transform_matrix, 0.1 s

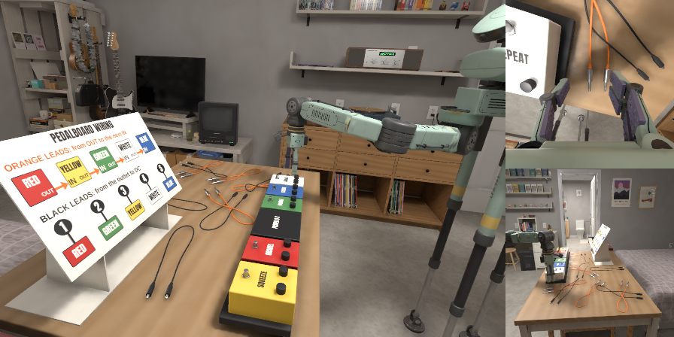R 790 94 850, 0 1 -100, 36 -93 0, 65. Base. Camera 646 1175 1216, 26 -91 -33, -96 -29 5
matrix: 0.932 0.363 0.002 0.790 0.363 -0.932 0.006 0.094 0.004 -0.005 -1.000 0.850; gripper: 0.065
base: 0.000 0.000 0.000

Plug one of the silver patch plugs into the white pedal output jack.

matrix: 0.932 0.364 -0.001 0.790 0.364 -0.932 0.002 0.094 0.000 -0.003 -1.000 0.846; gripper: 0.047
